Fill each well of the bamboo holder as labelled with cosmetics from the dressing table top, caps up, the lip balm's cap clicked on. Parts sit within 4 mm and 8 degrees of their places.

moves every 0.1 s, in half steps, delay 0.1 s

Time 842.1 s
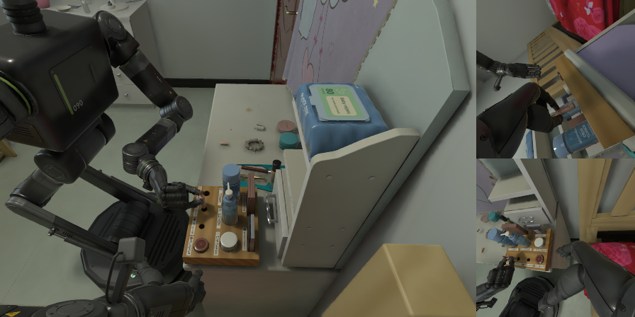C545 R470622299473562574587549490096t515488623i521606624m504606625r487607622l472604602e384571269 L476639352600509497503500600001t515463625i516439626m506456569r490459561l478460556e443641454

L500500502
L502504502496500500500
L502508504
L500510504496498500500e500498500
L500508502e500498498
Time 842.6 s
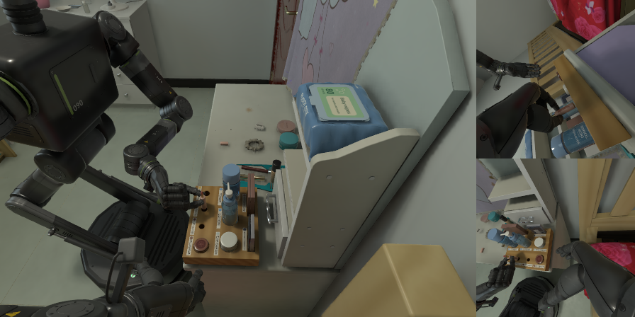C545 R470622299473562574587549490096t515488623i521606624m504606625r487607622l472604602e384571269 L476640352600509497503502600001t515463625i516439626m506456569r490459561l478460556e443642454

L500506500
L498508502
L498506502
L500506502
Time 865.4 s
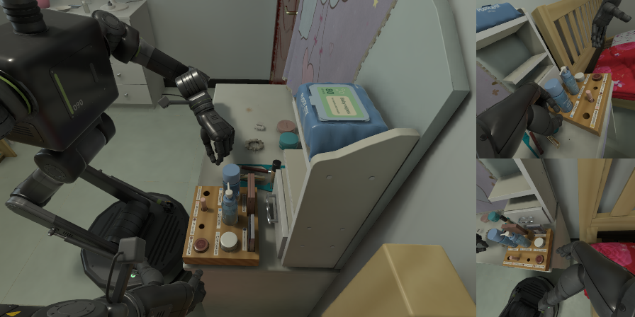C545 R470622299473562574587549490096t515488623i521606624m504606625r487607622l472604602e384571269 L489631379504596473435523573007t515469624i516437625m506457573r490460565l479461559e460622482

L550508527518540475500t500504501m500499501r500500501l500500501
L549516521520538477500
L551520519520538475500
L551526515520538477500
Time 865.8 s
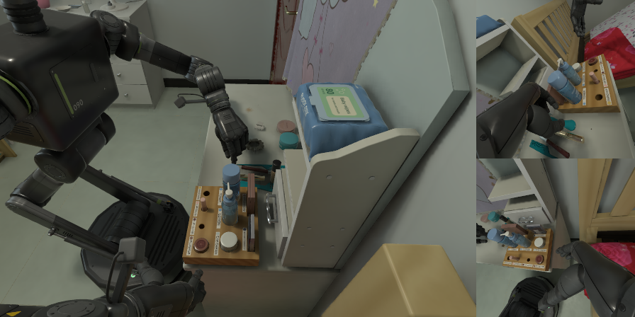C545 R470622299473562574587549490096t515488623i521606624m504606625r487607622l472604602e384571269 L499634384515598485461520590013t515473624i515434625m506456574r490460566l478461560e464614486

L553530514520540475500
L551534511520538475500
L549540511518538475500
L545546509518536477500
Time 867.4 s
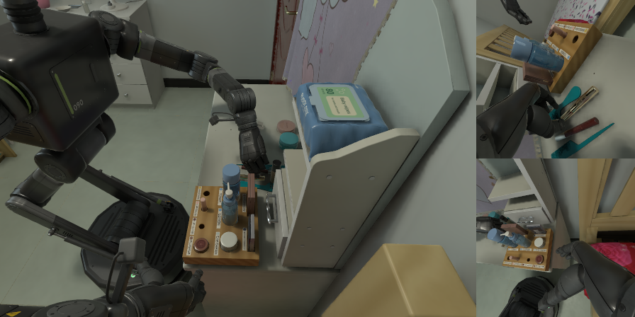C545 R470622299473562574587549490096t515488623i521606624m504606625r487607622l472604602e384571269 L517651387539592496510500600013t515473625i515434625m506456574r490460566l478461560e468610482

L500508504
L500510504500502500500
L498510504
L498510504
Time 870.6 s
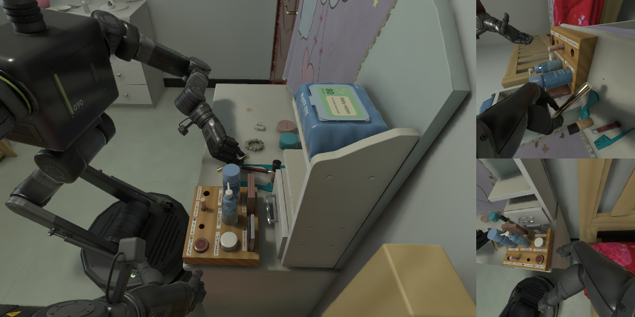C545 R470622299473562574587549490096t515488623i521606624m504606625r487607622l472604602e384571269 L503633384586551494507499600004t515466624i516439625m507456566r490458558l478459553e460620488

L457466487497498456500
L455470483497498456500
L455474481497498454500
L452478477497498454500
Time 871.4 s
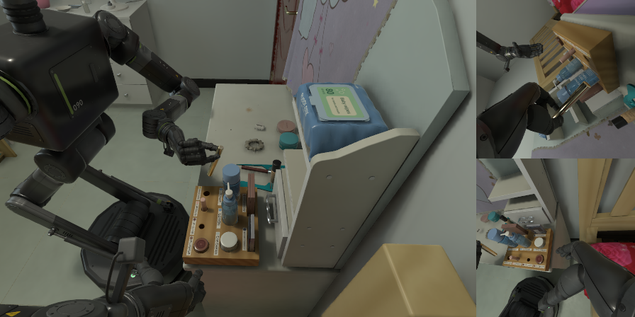C545 R470621299473562574587549490096t515488623i521606624m504606625r487607622l472604602e384571269 L484621375599489496504499600004t515466624i516439625m507456566r490458558l478459553e446637476

L463518456497498458500e477526457
L472526464498500466500
L482528475498500476500
L493520490499500488500
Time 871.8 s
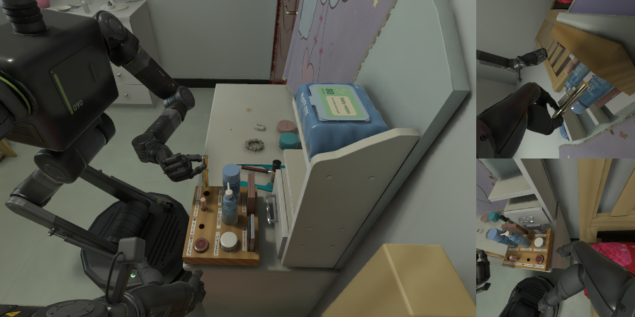C545 R470622299473562574587549490096t515488623i521606624m504606625r487607622l472604602e384571269 L478624367594466497503500600004t515466624i516439625m507456566r490458558l478459553e443641470

L498508498
hold
L500498502
hold
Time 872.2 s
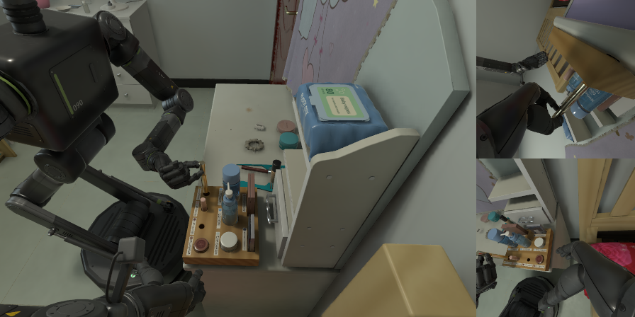C545 R470621299473562574587549490096t515488623i521606624m504606625r487607622l472604602e384571269 L477626365592461497503500600004t515466624i516439625m507456566r490458558l478459553e442642468

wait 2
L500500502
L500504502
L500508502
L500510502
L500510502
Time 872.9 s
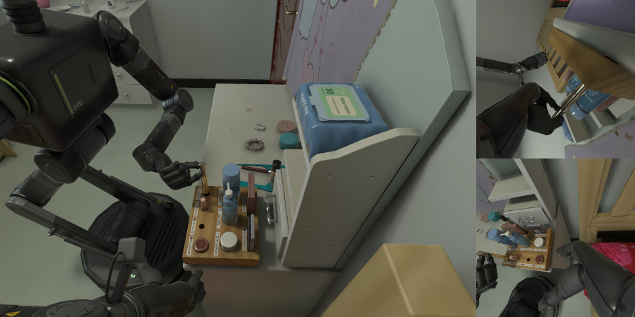C545 R470622299473562574587549490096t515488623i521606624m504606625r487607622l472604602e384571269 L477627365592461497503500600004t515466624i516439625m507456566r490458558l478459553e442642468

L500508502
L500506502
L500506502
L500506502
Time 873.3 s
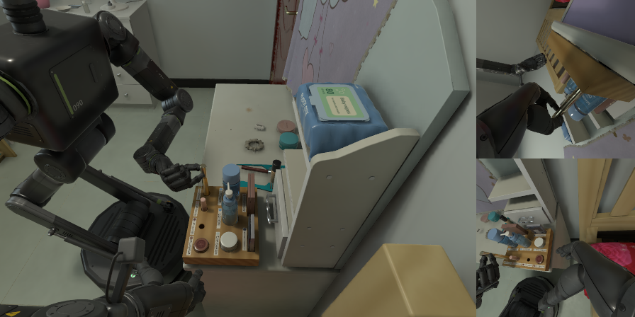C545 R470622299473562574587549490096t515488623i521606624m504606625r487607622l472604602e384571269 L477629365592461497503500600004t515466624i516439625m507456566r490458558l478459553e442642468

L500508502
L500508502
L498510502
L498510502
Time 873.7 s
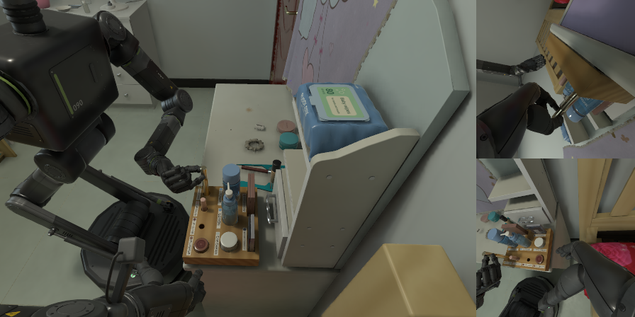C545 R470622299473562574587549490096t515488623i521606624m504606625r487607622l472604602e384571269 L477631365592461497503500600004t515466624i516439625m507456566r490458558l478459553e441642468

L498510502502500500500
L500510502
L500512502
L500512502
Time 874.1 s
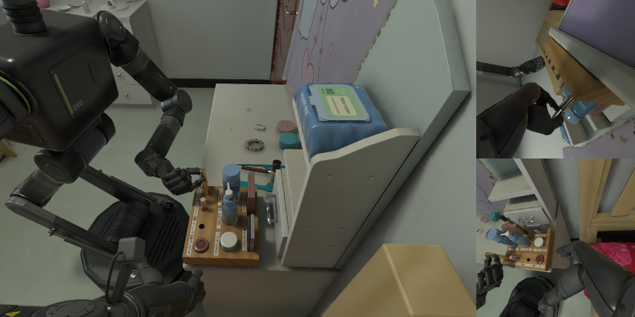C545 R470622299473562574587549490096t515488623i521606624m504606625r487607622l472604602e384571269 L477634365592461497503499600004t515466624i516439625m507456566r490458558l478459553e441643468

L498510502
L498510502
L500510502
L500510502
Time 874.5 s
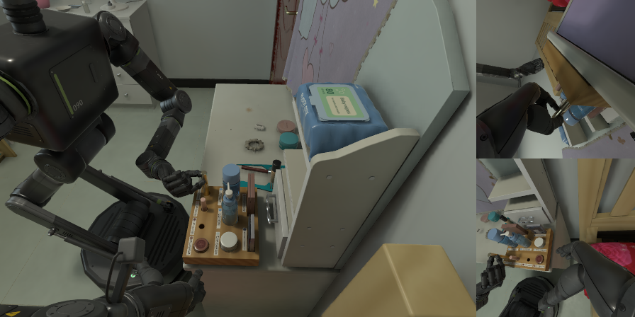C545 R470622299473562574587549490096t515488623i521606624m504606625r487607622l472604602e384571269 L477636365592461497503499600004t515466624i516439625m507456566r490458558l478459553e440643468

hold
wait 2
Lt500496499i501504499
Lt500499500i500501500
Lt500501500i500499500
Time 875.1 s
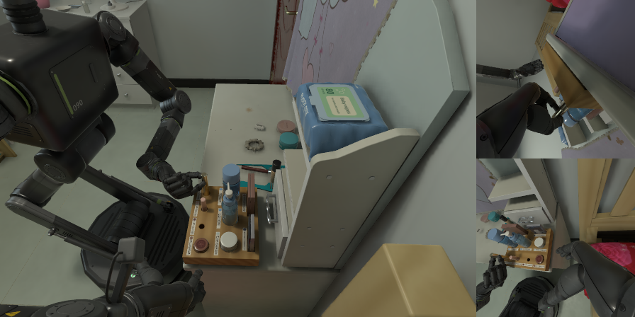C545 R470622299473562574587549490096t515488623i521606624m504606625r487607622l472604602e384571269 L477637365592461497503499600004t515466624i516439625m507456566r490458558l478459553e440643468

Lt500501500i500499500
Lt500502500i500498500
Lt500503500i499497500
Lt500508500i499493500m500500502r500500502l500500502
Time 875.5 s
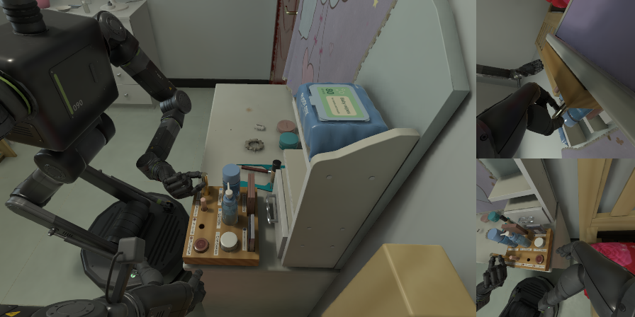C545 R470622299473562574587549490096t515488623i521606624m504606625r487607622l472604602e384571269 L477637365592461497503499600008t515469624i516436626m507456566r490458558l478459553e440643468

Li499495500m500501505r500501504
Lr500500504l501502503
Li500499500m500500505r500500504l501502503
Lm500501503l500500503
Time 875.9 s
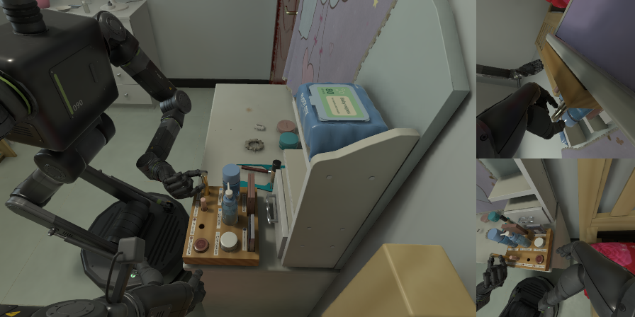C545 R470622299473562574587549490096t515488623i521606624m504606625r487607622l472604602e384571269 L477637365592461497503499600016t515475624i515431626m507457570r490459562l478460555e440643468

Lm500500502r500500502l500500503
Lm500500502r500500502
L498498502
L494494502
L484488503500500502500r500501501l501500501
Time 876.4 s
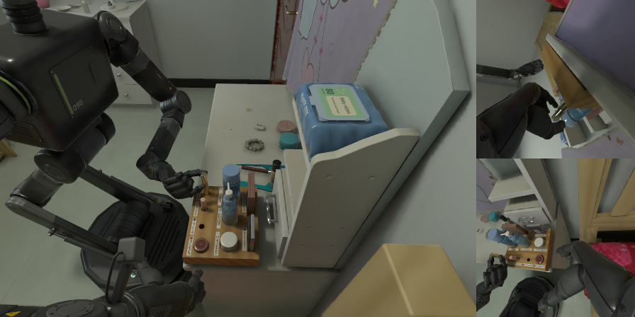C545 R470622299473562574587549490096t515488623i521606624m504606625r487607622l472604602e384571269 L477637365592461497503499600017t515476624i515430626m507457573r490459565l478461559e440643468

L476478508501500508500e496502502
L475466516501502520500
L482456527502502532500
L499454540505504540500
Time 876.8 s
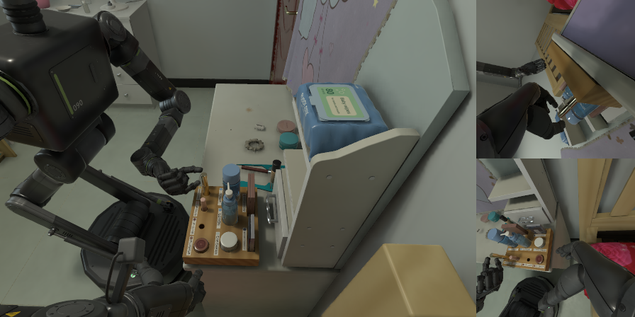C545 R470622299473562574587549490096t515488623i521606624m504606625r487607622l472604602e384571269 L473634367594467497503498600017t515476624i515430626m507457574r490460566l479461560e439644470

L515458547505504546500
L531468548505504548500e532470536
L541480543505504548500e544462533
L549492537507504548500
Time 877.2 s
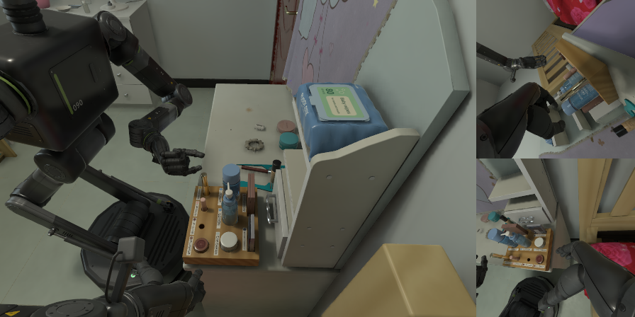C545 R470621299473562574587549490096t515488623i521606624m504606625r487607622l472604602e384571269 L476627375600497493507497600017t515476624i515430626m507457574r490460566l479461560e441641477

L550500533507504548500
L552506529505504548500
L552510527505504548500
L554514524505504550500
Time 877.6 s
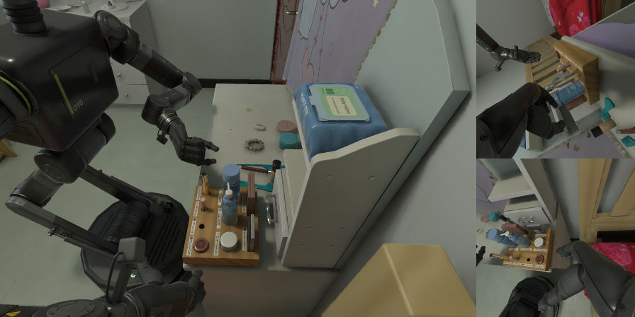C545 R470622299473562574587549490096t515488623i521606624m504606625r487607622l472604602e384571269 L487629382594533491512495599017t515476624i515430626m507457574r490460566l479461560e453629485

L556516524505504550500
L556518524505504550500
L558520524505504550500
L560524524505504550500
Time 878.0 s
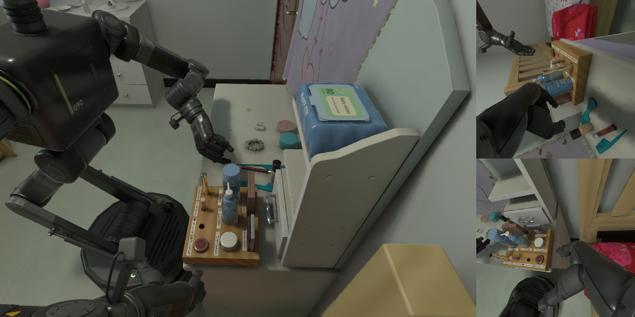C545 R470622299473562574587549490096t515488623i521606624m504606625r487607622l472604602e384571269 L497633387578562490516496599017t515476624i515430626m507457574r490460566l479461560e460617490

L562528526505504550500
L562530528505504550500
L564534530505504548500
L560542532505504544500
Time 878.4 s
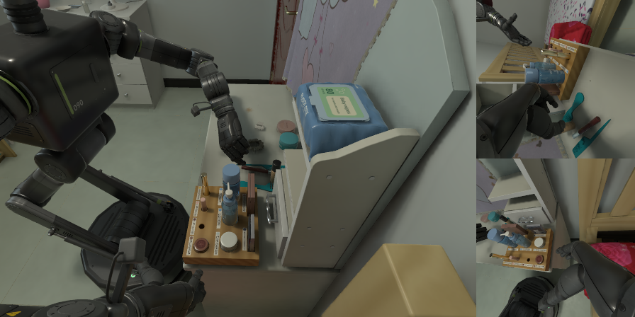C545 R470622299473562574587549490096t515488623i521606624m504606625r487607622l472604602e384571269 L508639391556582492519497598017t515476624i515430626m507457574r490460566l479461560e465610491

L550548529505504538500
L529546520502502526500
L513536511501502514500
hold
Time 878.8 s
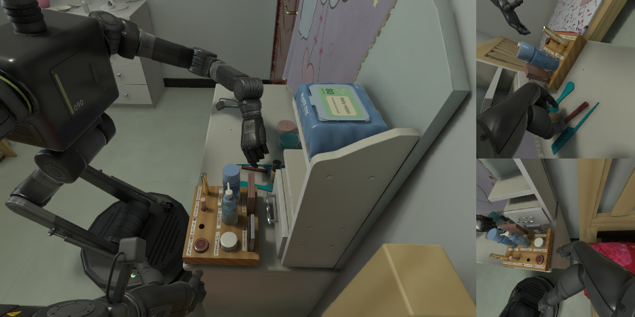C545 R470622299473562574587549490096t515488623i521606624m504606625r487607622l472604602e384571269 L518649396533594493521500598017t515476624i515430626m507457574r490460566l479461560e467608487

L498504504500500502500
hold
hold
hold
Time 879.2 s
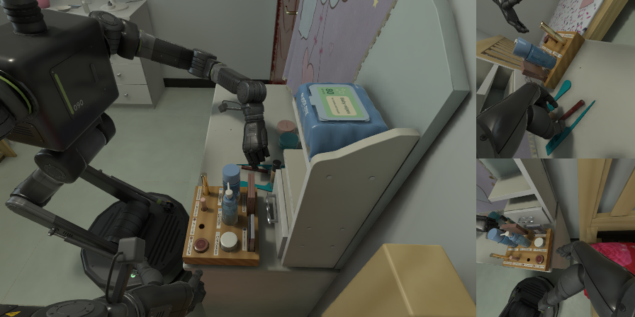C545 R470622299473562574587549490096t515488623i521606624m504606625r487607622l472604602e384571269 L518652397530595493522500598017t515476624i515430626m507457574r490460566l479461560e467609486

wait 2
L498500500
L498504498
L498508496
L498508496
L498508496
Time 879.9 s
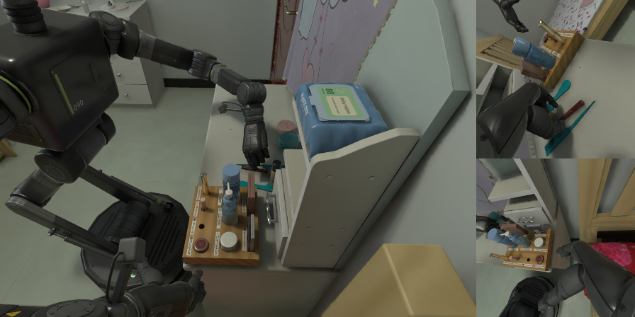C545 R470622299473562574587549490096t515488623i521606624m504606625r487607622l472604602e384571269 L518653396530595493522500598017t515476624i515430626m507457574r490460566l479461560e467610486

L498508496
L498510498
L498510500
L498510500
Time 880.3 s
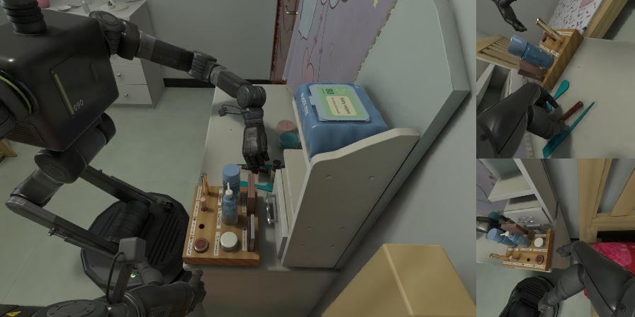C545 R470622299473562574587549490096t515488623i521606624m504606625r487607622l472604602e384571269 L517655395530595493522500598017t515476624i515430626m507457574r490460566l479461560e467611485

L498510500
L498510502
L498510502t500499500i500501500
L500508504t500495500i500506500
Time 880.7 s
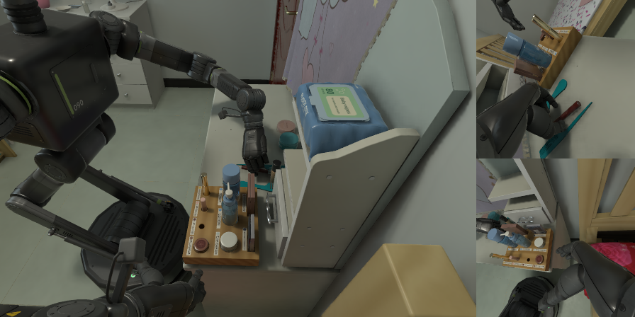C545 R470622299473562574587549490096t515488623i521606624m504606625r487607622l472604602e384571269 L517657395530595493522500598017t515476624i515430626m507457574r490460566l479461560e466612484

L500504506
L501500508t500495500i500506500
L501498512t500496500i501506500
L501498510t500496500i501506500
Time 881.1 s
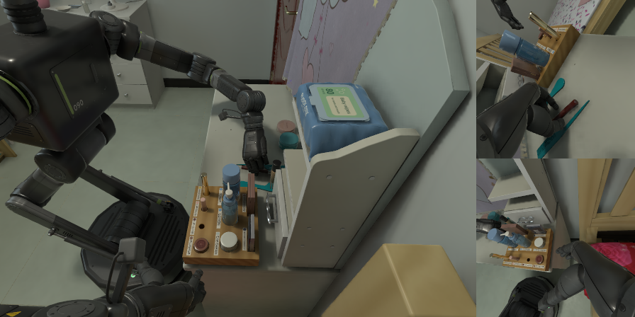C545 R470622299473562574587549490096t515488623i521606624m504606625r487607622l472604602e384571269 L518659396530595493522500598009t515470624i515437626m507457574r490460566l479461560e466612485

Lt500496500i501506500
Lt500495500i501506500
Lt500495500i501506500
Lt500498499i500504498
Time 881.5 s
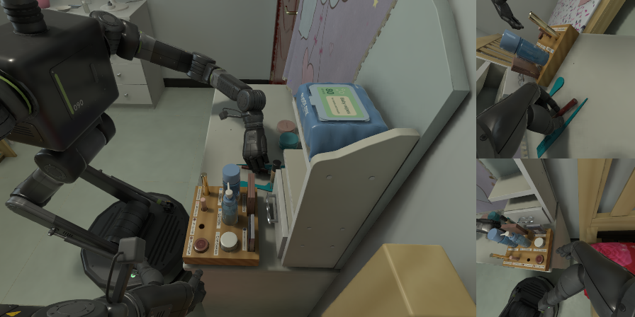C545 R470622299473562574587549490096t515488623i521606624m504606625r487607622l472604602e384571269 L518659397530595493522500598002t515467625i516442626m507457574r490460566l479461560e466612485

Lt500497499i500504498m500500499r500500498l500500498
Lm500500498
L498494502500502498500m500500497r500500497l500500498
L492480505500500496500r500499498l500500498
